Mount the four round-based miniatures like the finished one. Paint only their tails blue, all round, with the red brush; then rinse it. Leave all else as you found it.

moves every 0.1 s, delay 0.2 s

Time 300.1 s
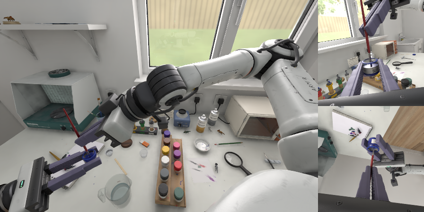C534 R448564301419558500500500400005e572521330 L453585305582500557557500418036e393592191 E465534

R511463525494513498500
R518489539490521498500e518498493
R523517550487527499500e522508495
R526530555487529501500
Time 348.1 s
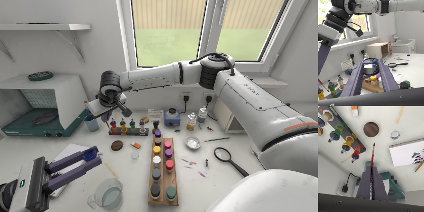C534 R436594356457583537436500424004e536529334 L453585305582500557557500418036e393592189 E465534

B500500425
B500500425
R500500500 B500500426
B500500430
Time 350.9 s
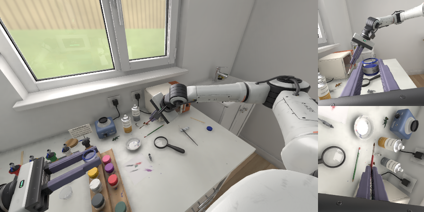C534 R493607372461580546447440559004e590544326 L453585305582500557557500418036e393592191 E465534

R555512516485539522500
R555512516486538522500
R555512515486538522500
R555512515486538523500
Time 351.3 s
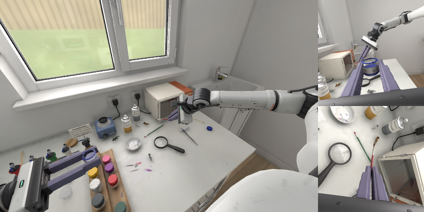C534 R518612379464579550511451586004e606545314 L453585305582500557557500418036e393592191 E465534

R554513515487537523500
R549519514488534521500
R542525511490529518500
R527530507494518512500
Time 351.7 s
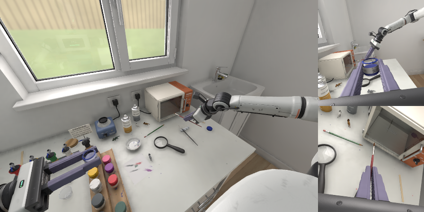C534 R542618386466577554569482570004e616544301 L453585305582500557557500418036e392592191 E465534

R513531503497509505500
R504520501499503501500
hold
R500500500500500500500
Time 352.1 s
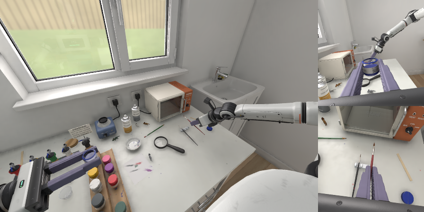C534 R552631388467577555586500551004e617544300 L453585305582500557557500418036e393592191 E465534

hold
R499502500
R500513500
R500525500
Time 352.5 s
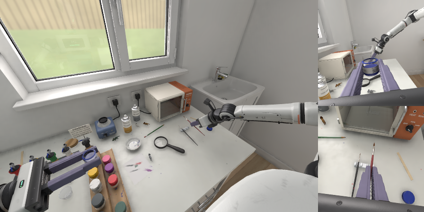C534 R552631389467577555586500551004e617544300 L453585305582500557557500418036e393592191 E465534

R500527501
R500524501
R500518500
R500513499
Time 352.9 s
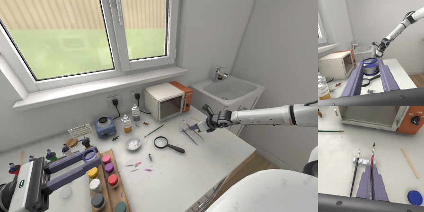C534 R552641389467577555586500551004e614546304 L453585305582500557557500418036e393592191 E465534

hold
hold
R500500500
R500500500
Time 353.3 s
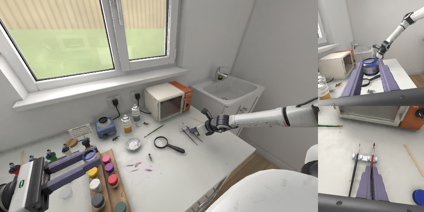C534 R552646389467577555586500552004e612547307 L453585305582500557557500418036e393592191 E465534

R500500500499500501516
hold
R500500500500500500500
hold
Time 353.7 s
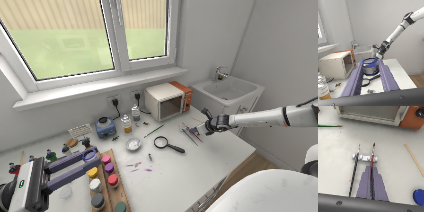C534 R552646389466577554586501551005e612547307 L453585305582500557557500418036e393592191 E465534

R500498500
R500487500
R500473500
R500461500
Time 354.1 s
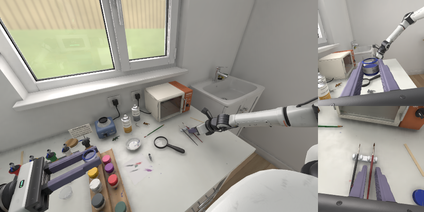C534 R552645389467577555586501551020e613547307 L453585305582500557557500418036e393592191 E465534

R500453500e513494481
R500451500e513497482
R499454500e509498486
R499465500e506499491
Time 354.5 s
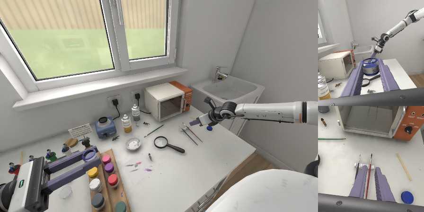C534 R552626389467577555586500551020e617544300 L453584305582500557557500418036e393592191 E465534

R500477500e503500495
R500488501e502500498
Re501500500
hold
